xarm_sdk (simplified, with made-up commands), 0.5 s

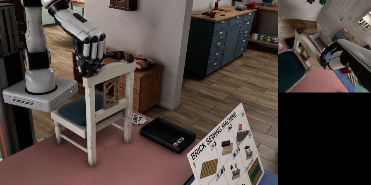R 560 -371 1146, 0 -1 -100, 100 6 0, 0, tips 3 52 177, 38 84 178, 10 62 99, -14 58 89, -31 58 79. Base. Camera 955 -1099 1460, -26 86 -44, 95 31 5
arm.set_servo_cartesian([559.7, -370.9, 1146.0, 179.8, 0.6, 93.3])
arm.set_gripper_position(0)
arm.move_thumb(2.8, 52.2, 177.5)
arm.move_index(38.0, 84.4, 178.2)
arm.move_middle(9.7, 62.5, 98.8)
arm.move_ring(-14.0, 58.2, 88.6)
arm.move_little(-30.7, 58.2, 79.3)
base.move(0.0, 0.0, 0.0)

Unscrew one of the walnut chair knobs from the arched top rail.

arm.set_servo_cartesian([559.9, -371.2, 1145.2, 179.8, 0.5, 93.4])
arm.set_gripper_position(99)
arm.move_thumb(17.4, 40.9, 177.6)
arm.move_index(25.7, 95.5, 178.1)
arm.move_middle(9.7, 62.5, 98.4)
arm.move_ring(-14.1, 58.1, 88.7)
arm.move_little(-30.6, 58.2, 78.9)
